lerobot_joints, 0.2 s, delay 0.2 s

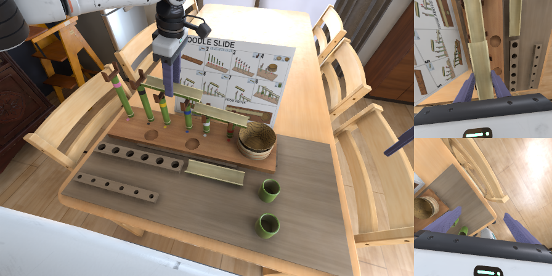R joints 124 71 -112 114 104 -95 88, 389 -343 972, 0 0 -100, -72 -70 0, 128. L joints 104 26 -109 64 100 -88 -56, 587 242 919, 0 14 -99, -100 1 0, 46. Torso joints 317. Base. Head 14 52. Camera 143 18 1279, 60 15 -79, 24 -97 0
{"right_j1.pos": 123.8, "right_j2.pos": 70.8, "right_j3.pos": -112.3, "right_j4.pos": 114.4, "right_j5.pos": 103.6, "right_j6.pos": -94.5, "right_j7.pos": 87.7, "right_grip.pos": 100, "left_j1.pos": 103.7, "left_j2.pos": 26.1, "left_j3.pos": -109.5, "left_j4.pos": 63.9, "left_j5.pos": 100.4, "left_j6.pos": -88.1, "left_j7.pos": -55.5, "left_grip.pos": 36, "t1.pos": 317.1, "forward.pos": 0.0, "left.pos": 0.0, "turn_left.pos": 0.0, "pan.pos": 14.1, "tilt.pos": 52.0}

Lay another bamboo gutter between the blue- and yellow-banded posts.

{"right_j1.pos": 123.8, "right_j2.pos": 70.8, "right_j3.pos": -112.3, "right_j4.pos": 114.4, "right_j5.pos": 103.6, "right_j6.pos": -94.5, "right_j7.pos": 87.7, "right_grip.pos": 100, "left_j1.pos": 101.7, "left_j2.pos": 26.3, "left_j3.pos": -109.6, "left_j4.pos": 64.5, "left_j5.pos": 99.3, "left_j6.pos": -86.4, "left_j7.pos": -54.8, "left_grip.pos": 29, "t1.pos": 317.1, "forward.pos": -0.2, "left.pos": 0.0, "turn_left.pos": 0.0, "pan.pos": 14.2, "tilt.pos": 51.8}
